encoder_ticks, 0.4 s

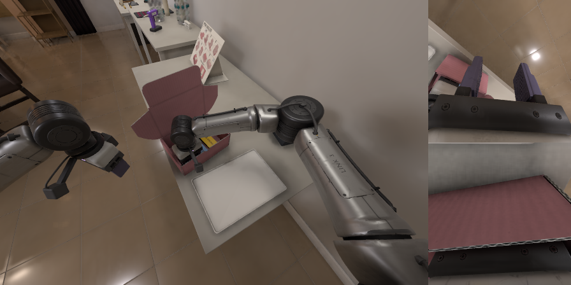R joints 90 21 -100 93 90 -80 55, 527 -45 21, 0 0 -100, -30 96 0, 55. L joints 92 40 -79 106 95 -101 23, 502 170 161, 0 0 -100, 68 73 0, 50. Torso joints 174. Base. Head -22 55. Camera 227 -27 533, 54 -22 -82, -37 -93 0
3076,2289,913,3112,3070,1133,2675,55,3094,2501,1149,3253,3127,897,2315,50,174,0,0,2048,1798,2669

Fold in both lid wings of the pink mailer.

3137,2296,959,3122,3130,1068,2673,55,3114,2417,1151,3072,3117,873,1973,50,176,0,0,2048,1797,2669
